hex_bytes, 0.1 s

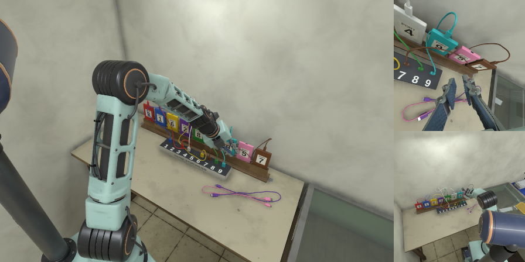R 176 682 724, 55 80 25, 82 -58 4, 19. Base. Camera 865, 2 62 78, 100 -3 0

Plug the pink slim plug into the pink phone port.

79E8218327F7785722DCC800800800
